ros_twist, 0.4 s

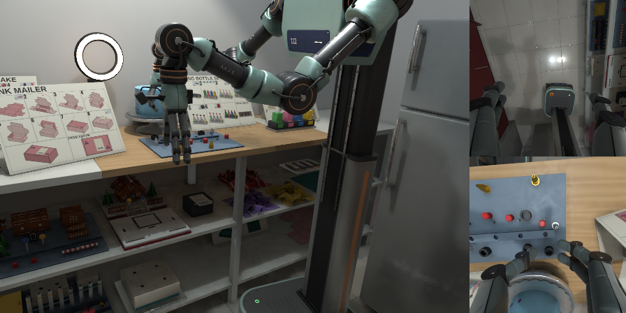R 475 -518 171, 0 1 -100, 99 16 0, 30, tips 0 -24 145, 12 23 147, -12 23 146. L 589 195 220, 0 0 -100, 0 -100 0, 126, tips 0 75 145, 12 -74 147, -12 -74 147. Base. Camera 769 951 466, -38 -87 -32, -92 39 6

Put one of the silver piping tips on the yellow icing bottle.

right_twist: {linear: {x: 0.020, y: 0.013, z: -0.073}, angular: {x: 0.01, y: 0.01, z: 1.31}}
right_gripper: {position: 0.030}
right_thumb: {thumb_x: 0.000, thumb_y: 0.000, thumb_z: 0.000}
right_index: {index_x: 0.000, index_y: 0.000, index_z: 0.000}
right_middle: {middle_x: 0.000, middle_y: 0.000, middle_z: 0.000}
left_twist: {linear: {x: 0.000, y: 0.000, z: 0.000}, angular: {x: 0.00, y: 0.00, z: 0.00}}
left_gripper: {position: 0.126}
left_thumb: {thumb_x: 0.000, thumb_y: 0.000, thumb_z: 0.000}
left_index: {index_x: 0.000, index_y: 0.000, index_z: 0.000}
left_middle: {middle_x: 0.000, middle_y: 0.000, middle_z: 0.000}
cmd_vel: {linear: {x: 0.000, y: 0.000}, angular: {z: 0.000}}
